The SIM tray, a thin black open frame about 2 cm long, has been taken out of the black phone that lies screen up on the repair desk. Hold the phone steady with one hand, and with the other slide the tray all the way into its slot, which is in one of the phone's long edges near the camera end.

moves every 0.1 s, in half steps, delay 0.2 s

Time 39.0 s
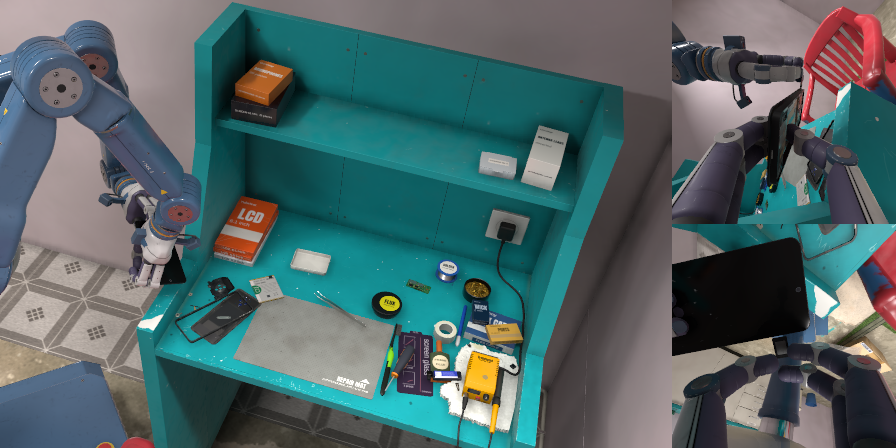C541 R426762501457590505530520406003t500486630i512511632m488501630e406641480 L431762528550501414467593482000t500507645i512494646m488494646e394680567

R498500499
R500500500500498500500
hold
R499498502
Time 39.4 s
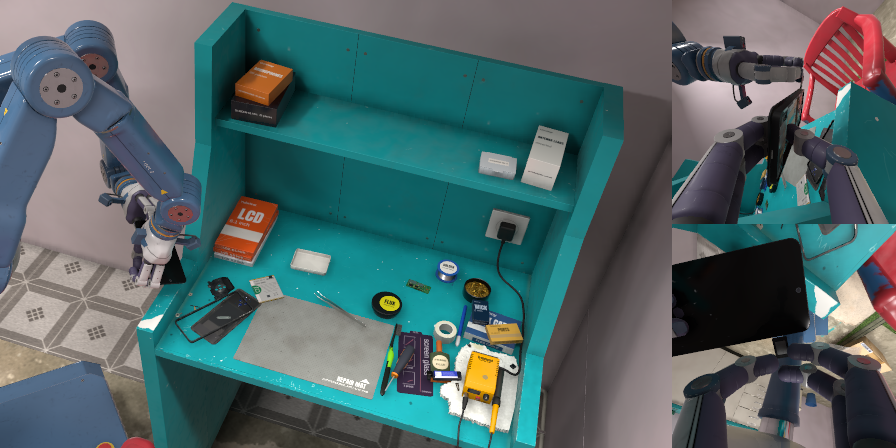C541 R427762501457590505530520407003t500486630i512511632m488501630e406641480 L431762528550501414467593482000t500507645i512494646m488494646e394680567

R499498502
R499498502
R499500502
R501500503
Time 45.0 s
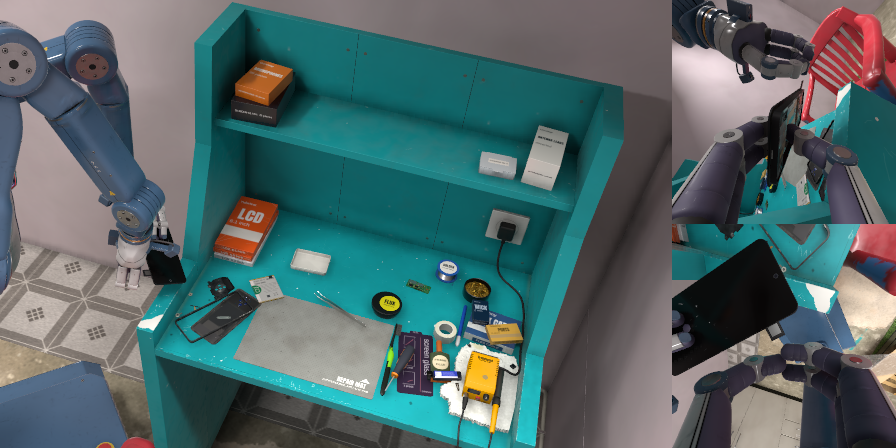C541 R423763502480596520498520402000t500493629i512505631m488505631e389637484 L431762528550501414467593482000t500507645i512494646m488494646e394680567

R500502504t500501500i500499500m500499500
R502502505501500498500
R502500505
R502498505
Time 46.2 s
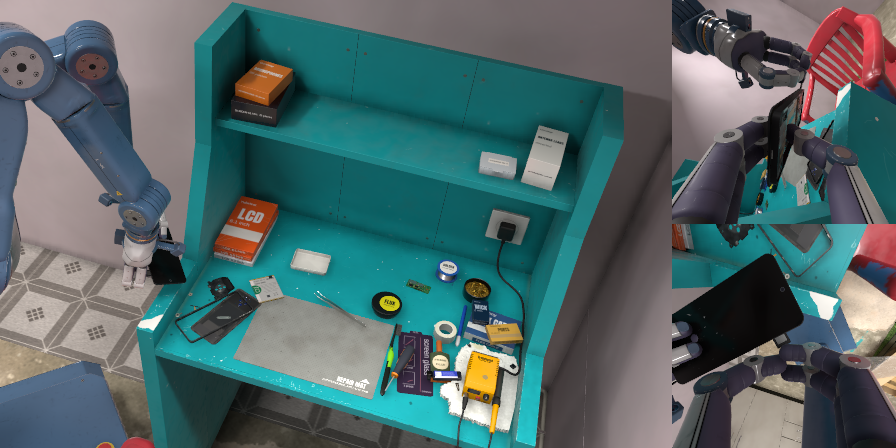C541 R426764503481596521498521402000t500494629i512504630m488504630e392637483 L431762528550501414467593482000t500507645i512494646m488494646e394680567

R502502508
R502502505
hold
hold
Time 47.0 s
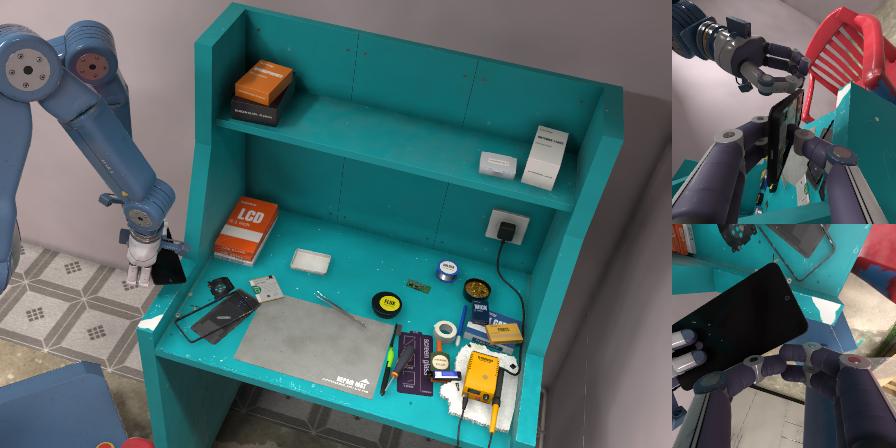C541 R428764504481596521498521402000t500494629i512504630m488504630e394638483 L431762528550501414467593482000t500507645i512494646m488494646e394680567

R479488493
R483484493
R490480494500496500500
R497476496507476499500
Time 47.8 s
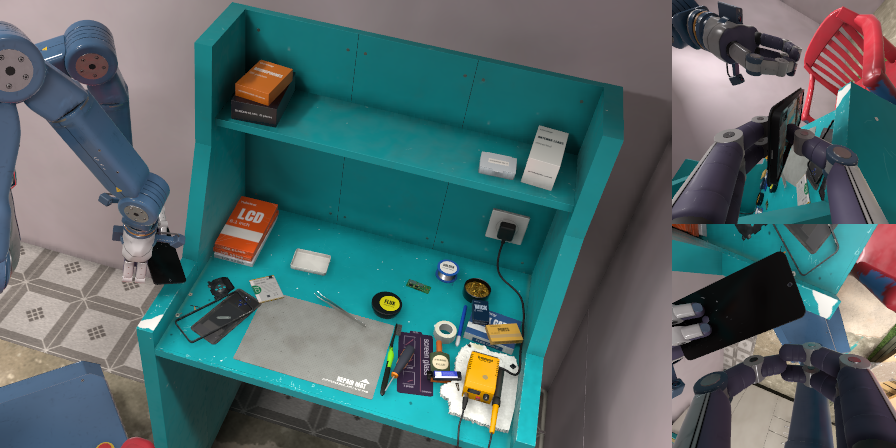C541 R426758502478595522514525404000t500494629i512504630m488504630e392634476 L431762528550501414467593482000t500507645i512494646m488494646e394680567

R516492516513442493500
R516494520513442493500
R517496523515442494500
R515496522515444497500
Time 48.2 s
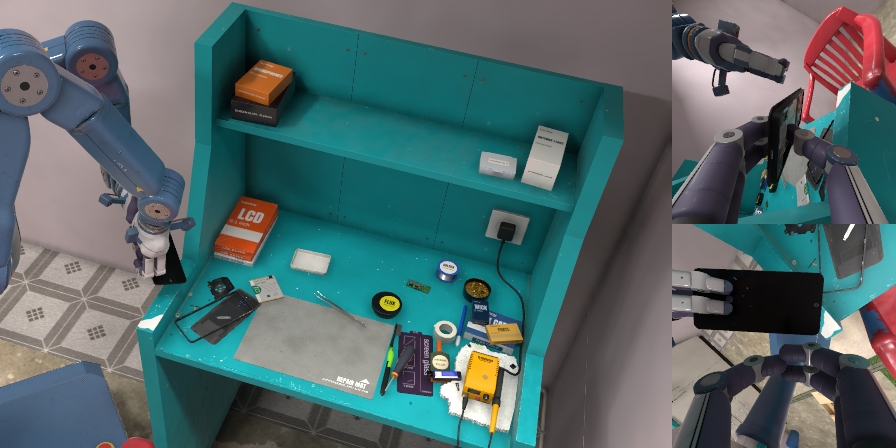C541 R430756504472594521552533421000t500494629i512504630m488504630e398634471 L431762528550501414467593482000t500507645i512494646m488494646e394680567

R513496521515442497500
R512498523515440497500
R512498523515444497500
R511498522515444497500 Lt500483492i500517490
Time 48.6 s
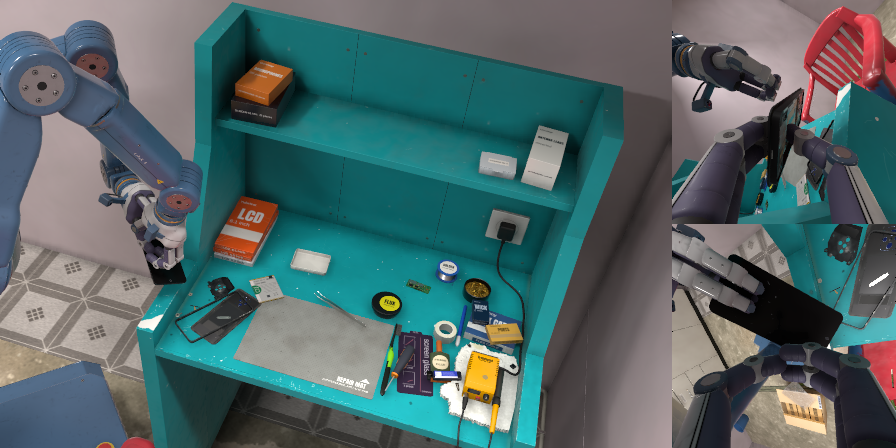C541 R433755508467593518580538453000t500494629i512504630m488504630e402637476 L431762528550501414467593482000t500507645i512494646m488494646e394680567

R509498521517442498500
R509498521519442499500
R509498521519444499500
R507498520518444501500
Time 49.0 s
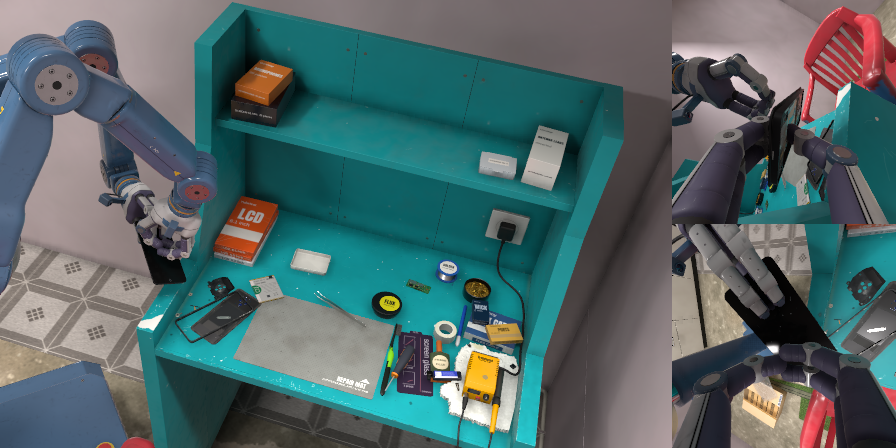C541 R436755513462592513592539493000t500494629i512504630m488504630e404641481 L431762528550501414467593482000t500508645i512495646m488494646e394680567

R505498516517448503500
R504498514515458502500
R501498510511470501500
R497498505504484500500
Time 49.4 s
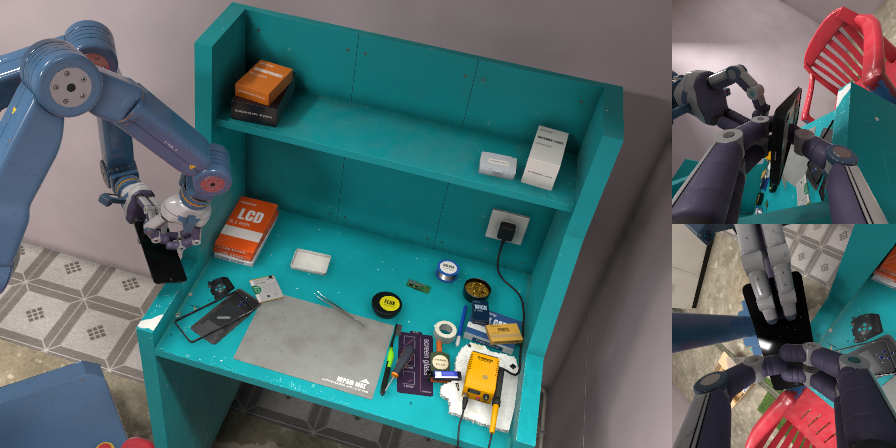C541 R439755517457590508586538534000t500494629i512504630m488504630e407645486 L431762528550501414467593482000t500508645i512495645m488494646e394680567

hold
hold
hold
hold
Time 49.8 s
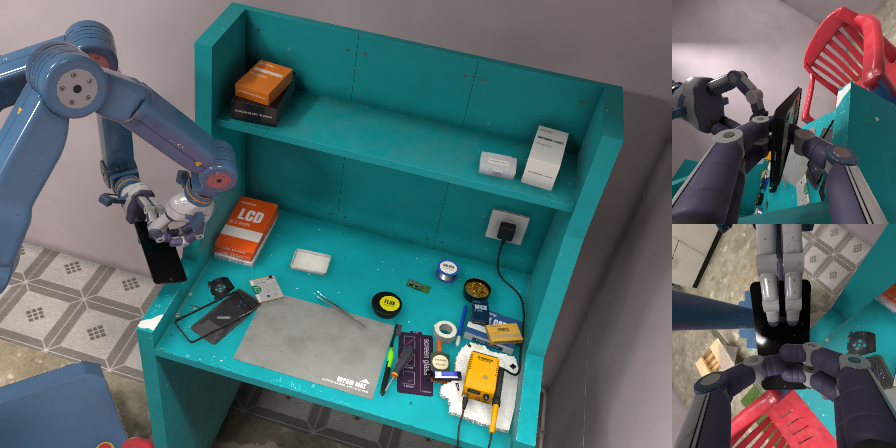C541 R439755518455589506580537548000t500494629i512504630m488504630e408646487 L431762528550501414467593482000t500508645i512495645m488494646e394680567

Rt500495505i500506506m500506506
Rt500475517i500529518m500529518
Rt500451519i500554518m500549519
Rt500441510i500559509m500559509
Rt500459501i500542499m500542500
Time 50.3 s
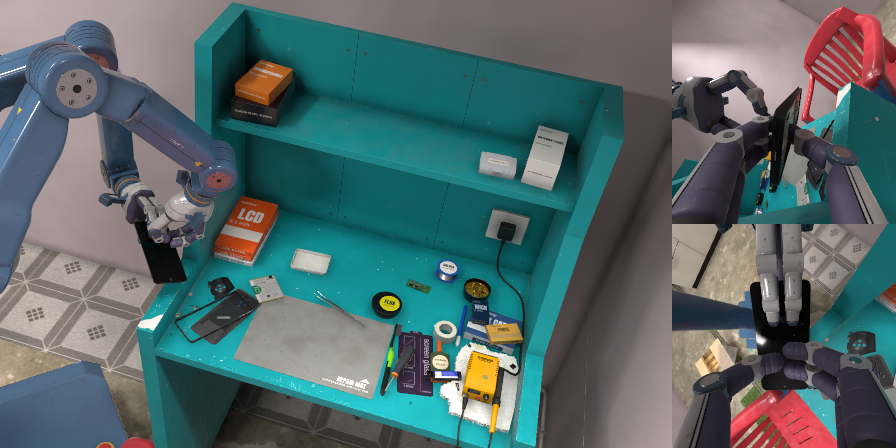C541 R439755518455589506580537547008t500486636i512512638m488512638e408646487 L431762528550501414467593482000t500508645i512495645m488494646e394680567

Rt500479497m500523496
Rt500491498i500509498m500510497
Ri500504499
hold
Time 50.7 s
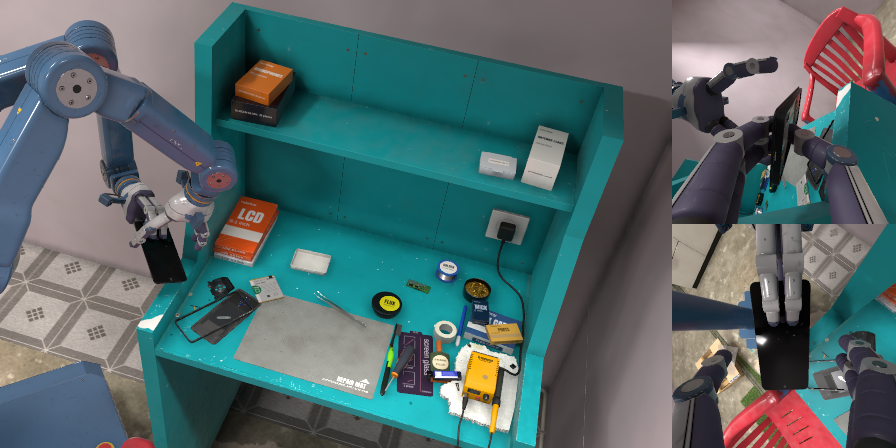C541 R439755518455589506580537547122t500430647i512570648m488569648e408646487 L431762528550501414467593482000t500508645i512495645m488494646e394680567

Rt500504500i500494500m500494500
R496500500t500511500i500488500m500488500
R493504501501500498500t500511500i500489500m500488500
R490510501t500509499i500490499m500489499 Lt500482491i500516492
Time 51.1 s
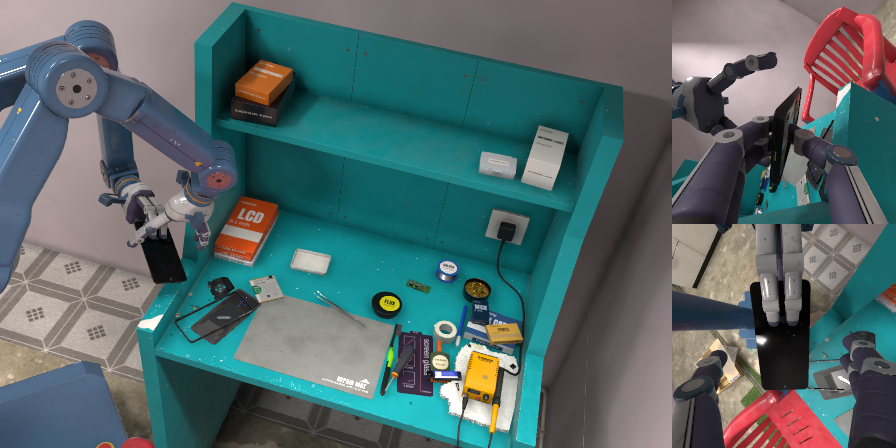C541 R439755518455589506580537547124t500429646i512570647m488569647e408646487 L431762528550501414467593482000t500508645i512495645m488494646e394680567

R487514502504502497500t500507499i500490499m500489499
R487516502t500506500i500489500m500489500
R488514500502502497500t500506500i500495500m500494500
R488512500t500507499i500495500m500495500
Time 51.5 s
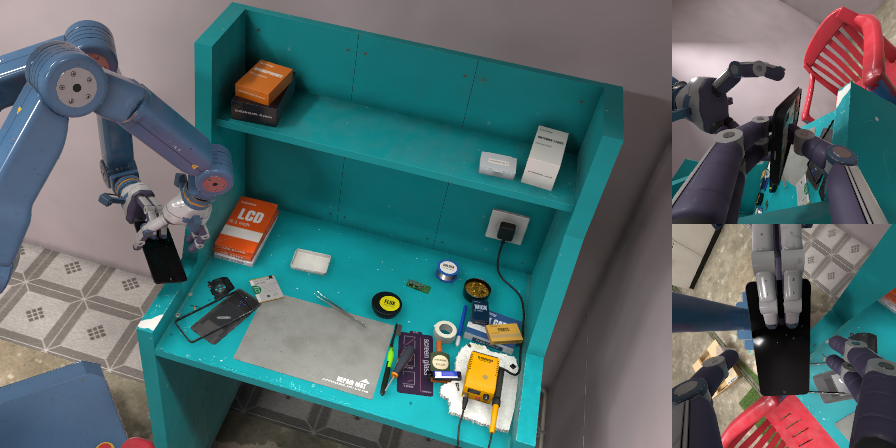C541 R438758519457590508581535547096t500441646i512555646m488554646e408647489 L431762528550501414467593482000t500508645i512494646m488494646e394680567

R490508501t500508500i500495500
Rt500498500i500497500m500497500
Rt500501500i500494500m500494500
Rt500503500i500499500m500499500
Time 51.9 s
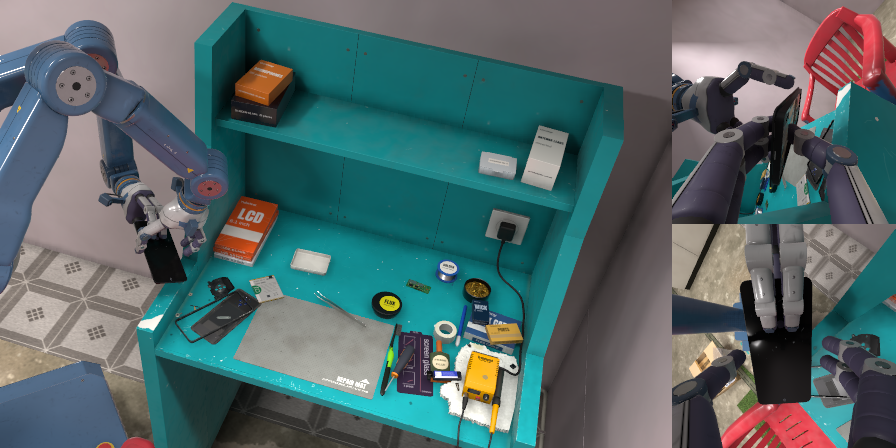C541 R437761519458590508582534547082t500449646i512549647m488548646e407647490 L431762528550501414467593482000t500508645i512494646m488494646e394680567

Rt500502500i500499500m500499500
Rt500505500i500494500m500494500
Rt500512500i500488500m500488500
Ri500488500m500488500
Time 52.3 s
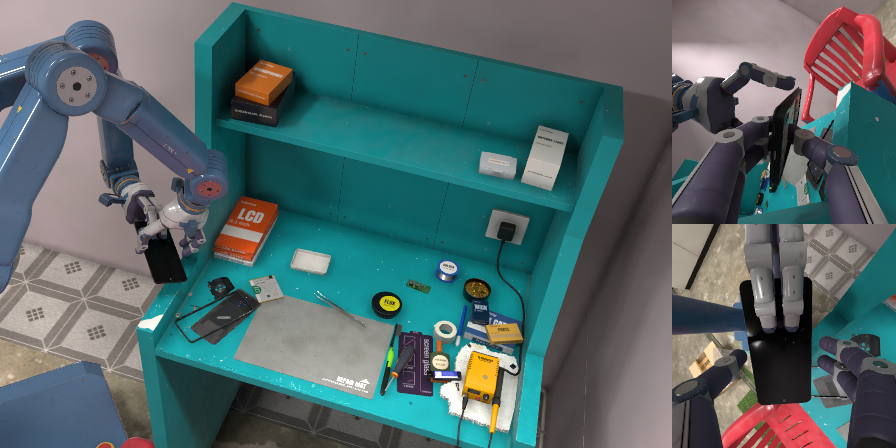C541 R437761519458590508582534546079t500450646i512546647m488545646e407647490 L431762528550501414467593482000t500508645i512494646m488494646e394680567

Rt500510500i500489500m500490500
Rt500494500i500495500m500495500
Rt500501500i500499500m500499500
Rt500507499i500496499m500496499
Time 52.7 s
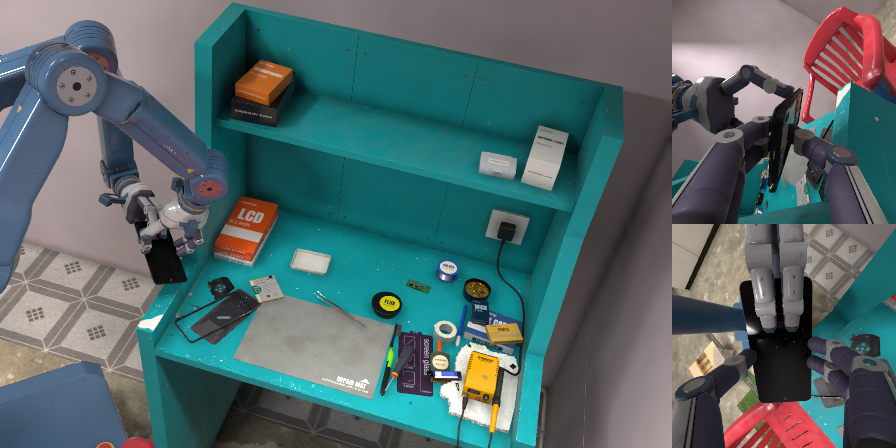C541 R437761519458590508582534546054t500461646i512533647m488533646e407647490 L431762528550501414467593482000t500508645i512495646m488494646e394680567

Rt500517497i500492498m500491498
Rt500518497i500489498m500488498
Rt500516497
hold
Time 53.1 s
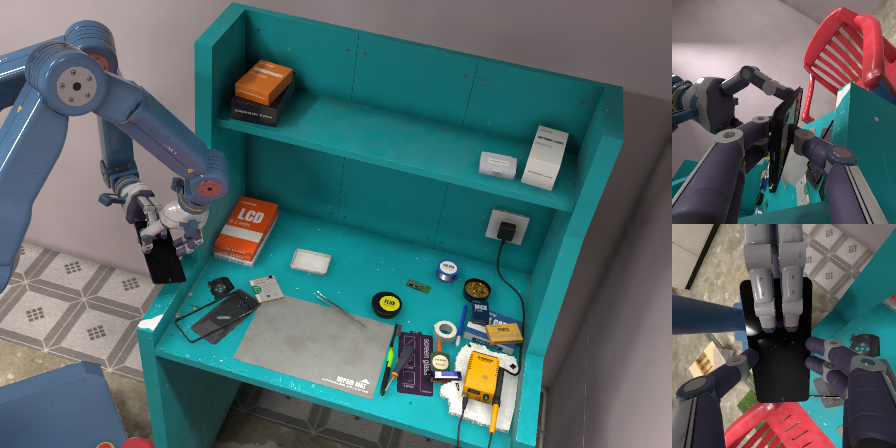C541 R437761519458590508582534546052t500463645i512532646m488532646e407647490 L431762528550501413467593482000t500508645i512495646m488494646e393680567

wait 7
Lt500491496i500508497m500508497
Lt500499500i500501500m500501500
Lt500502500i500498500m500498500
Lt500504500i500496500m500496500
Lt500510499i500489499m500489499
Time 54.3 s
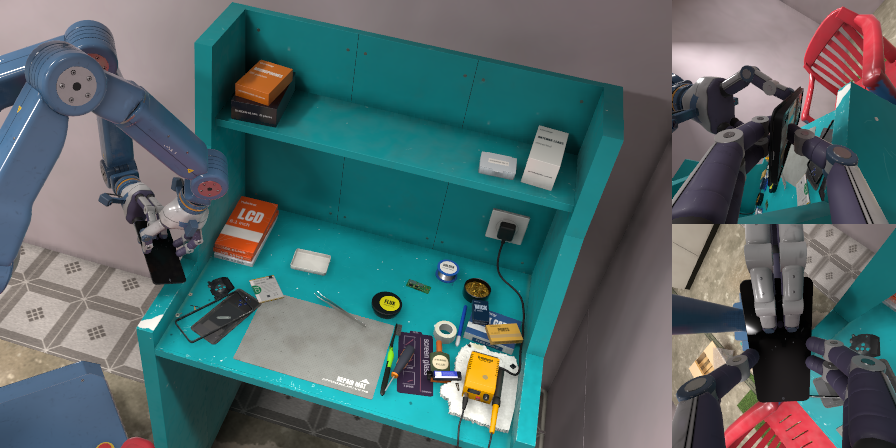C541 R437761519458590508582534547051t500463645i512532647m488532647e407647490 L431762528550501413467593482000t500508645i512494646m488493647e393680567

Lt500517500i500485500m500485500
Lt500513500m500488500
Lt500506500
hold
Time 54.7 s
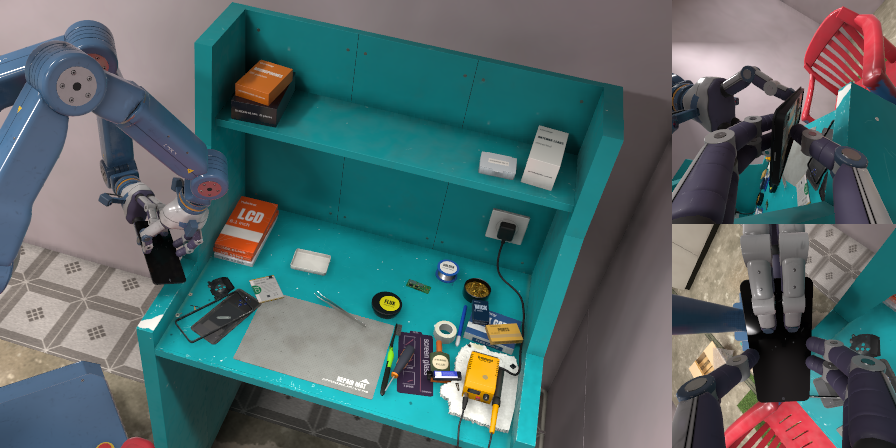C541 R437761519458590508582534546051t500464645i512532647m488532647e407647490 L431762528550501414467593482017t500518645i512485646m488484646e394680567

Lt500499500
hold
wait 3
L494496506
L487492518
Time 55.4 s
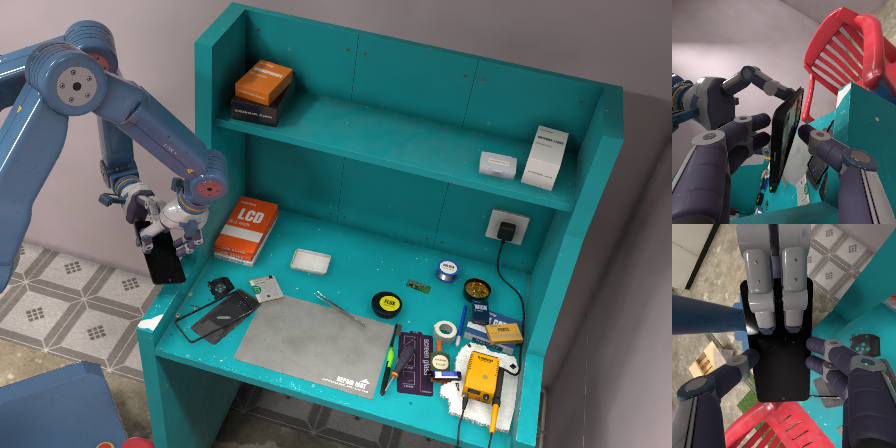C541 R437761519458590508582534546051t500464645i512532647m488532647e407647490 L431762528550501414467593482030t500524645i512477646m488477646e394680567

L480488535
L474484550
R498498499501496498500 L472484553
R505500498501488498500 L474486545
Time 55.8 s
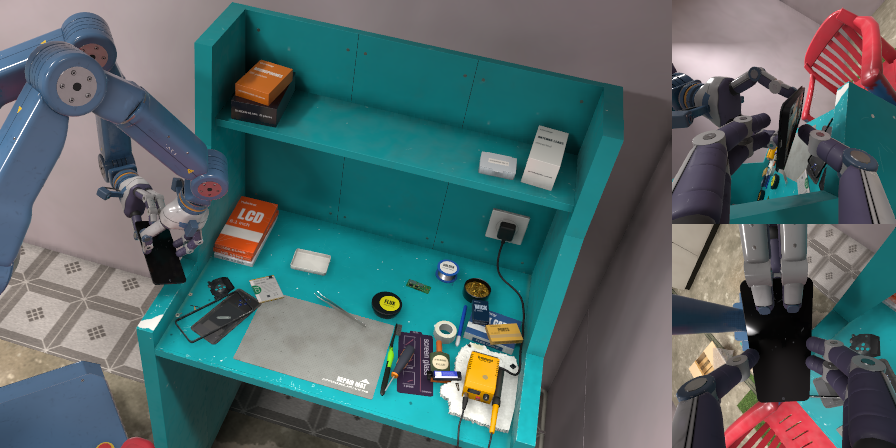C541 R437761519458590508582534546051t500464645i512532647m488532647e407647490 L429760533550501414467593482030t500524645i512477646m488477646e391679573

R515504497504478497500 L482490529
R528510495508470493500
R540512490510462490500
R548514488512454486500
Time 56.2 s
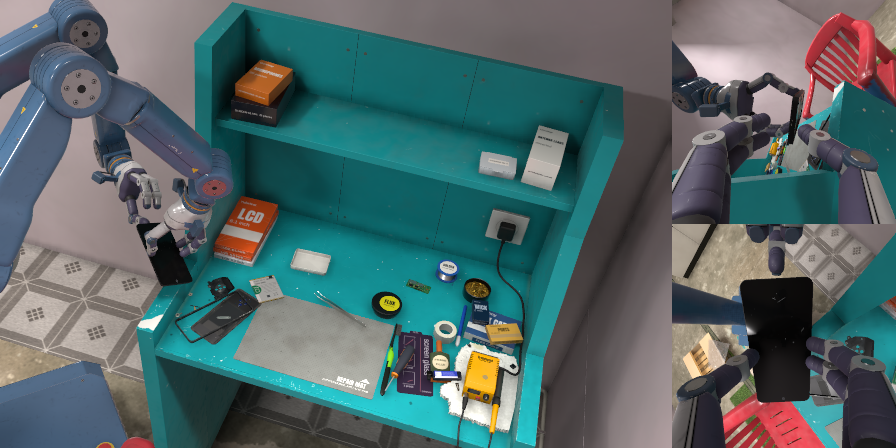C541 R440762519459591505577532556051t500464645i512532647m488532647e409648490 L425758542550500414467593481030t500524645i512477646m488477646e383677587

R553516488513450485500
R553516491513450485500
R554516489511450485500
R558516487511448485500
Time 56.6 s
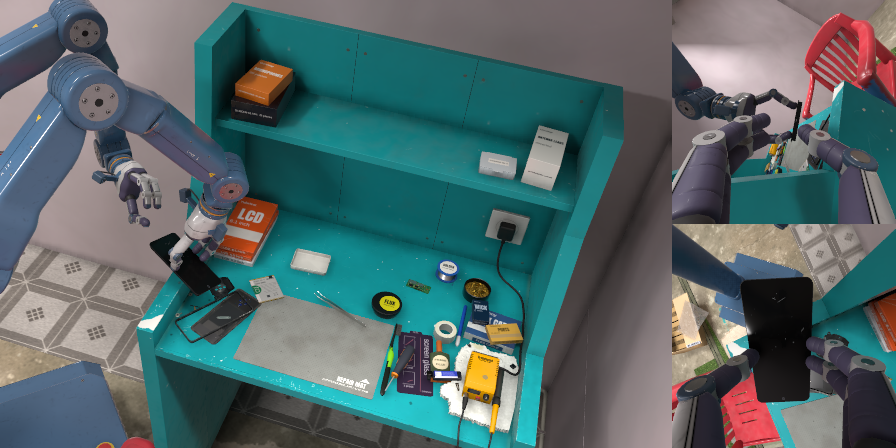C541 R451765516466594501557519580051t500464645i512532647m488532647e415651488 L425758541550501414467593482030t500524645i512477646m488477646e383676588

R561516486512448484500
R563516485510448483500
R562516484507448483500
R563516483506448485500
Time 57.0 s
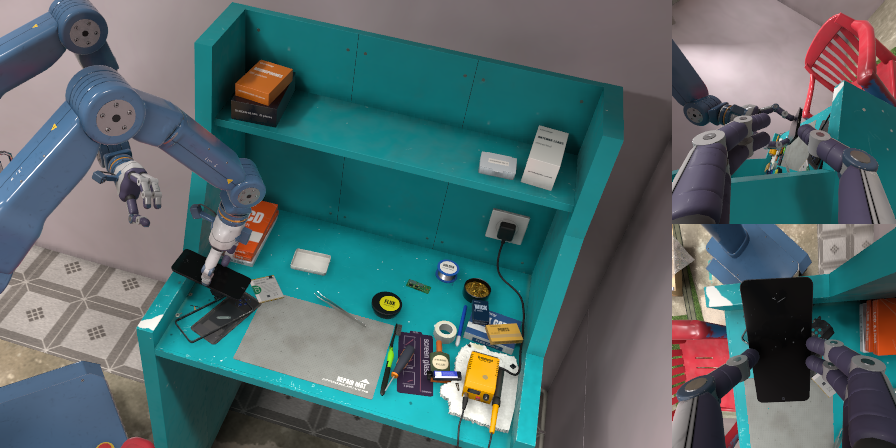C541 R464769514476597499525508596051t500464645i512532647m488532647e422654485 L425758541550501413467593482030t500524645i512477646m488477646e383676588

R565516482504448484500
R566516480504448484500
R566516477503448483500
R568514477501448482500
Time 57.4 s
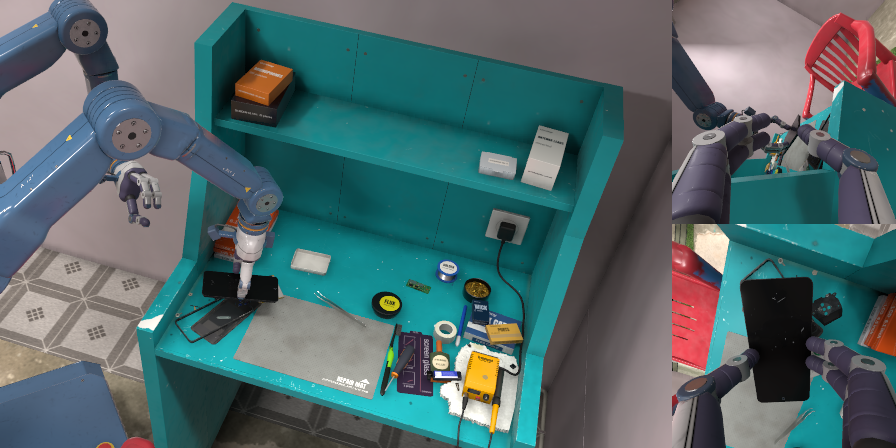C541 R479773510488599496488503599051t500464645i512532647m488532647e428659482 L425758541550501413467593482030t500524645i512477646m488477646e383676588

R569514475498446483500
R568514474497448485500
R568514469495448484500
R567514467494448483500
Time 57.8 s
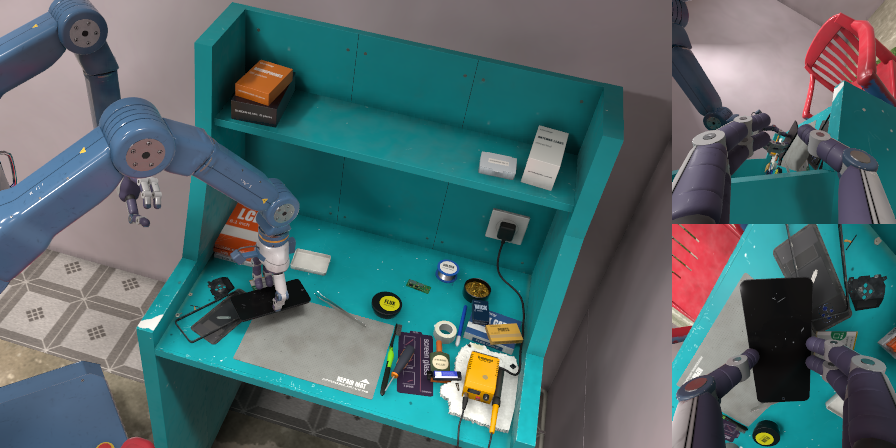C541 R494777506500600494452505588051t500464645i512532647m488532647e434664478 L425758541550500413467593482030t500524645i512477646m488477646e383676588

R565512466491448483500
R566510464491450483500
R565510463488450484500
R565512458487450486500
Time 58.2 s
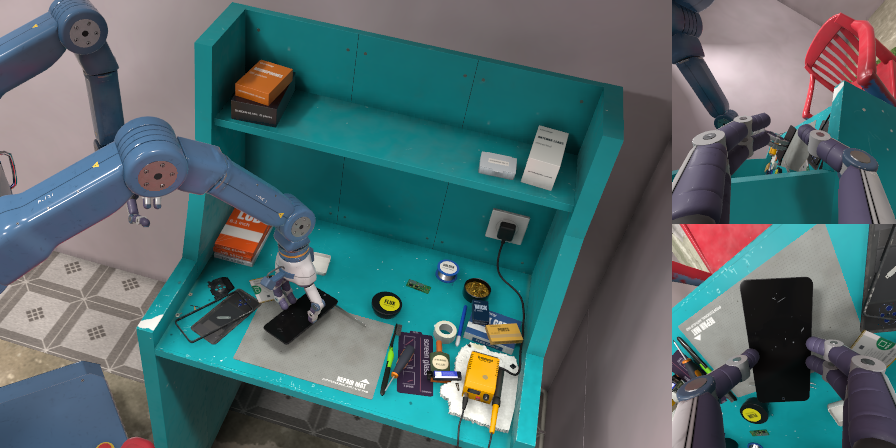C541 R509781499513599492425515564051t500464645i512532647m488532647e440669474 L425758541550501413467593482030t500524645i512477646m488477646e383676588

R558516459489456496500
R547520462493468505500
R532524472499482518500
R513530482505492528500
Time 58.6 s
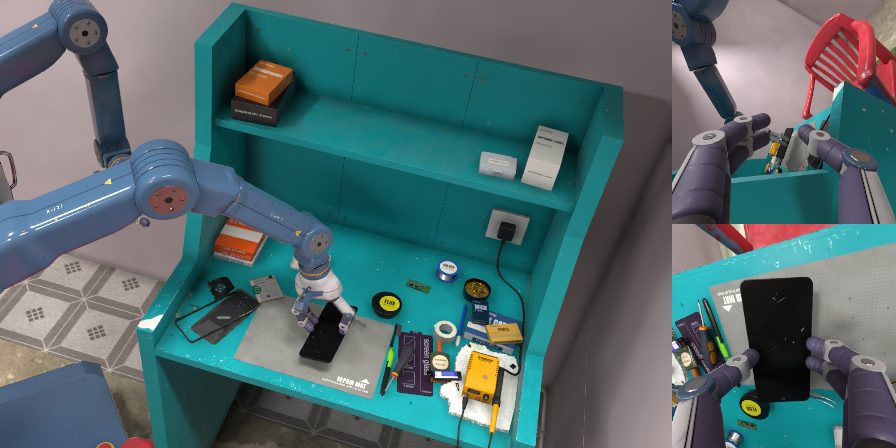C541 R523784492521597491409523534051t500464645i512532647m488532647e445676470 L425758541550501413467593482030t500524645i512477646m488477646e383676588

R490538490509496533500
R477540492508498527500
R476526493506500517500
R472514493503500511500
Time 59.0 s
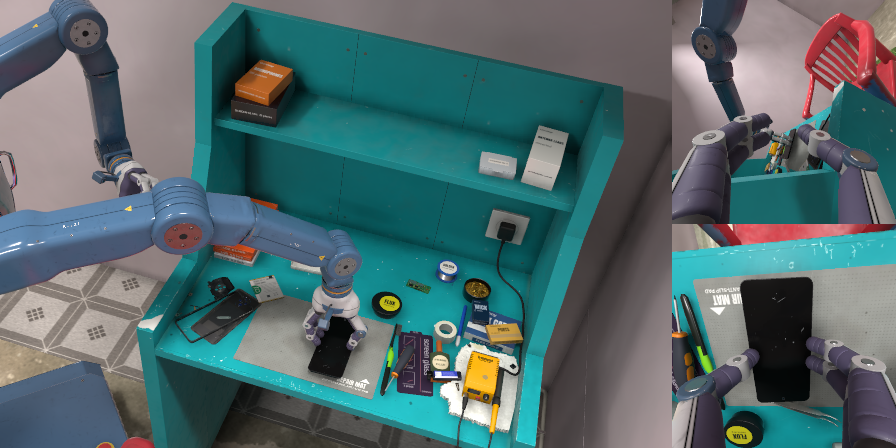C541 R526792489502600496404503529051t500464645i512532647m488532647e451693468 L425758541550501414467593482030t500524645i512477646m488477646e383676588

hold
hold
hold
hold
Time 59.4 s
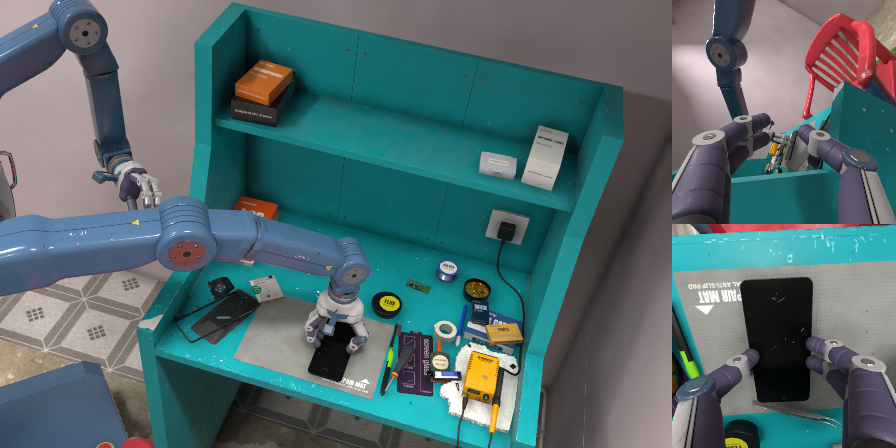C541 R526794490497600499404497528051t500464645i512532647m488532647e452703468 L425758541550500413467593482030t500524645i512477646m488477646e383676588

hold
R472504489
R472506489
R471508490
R473506491
R471504490
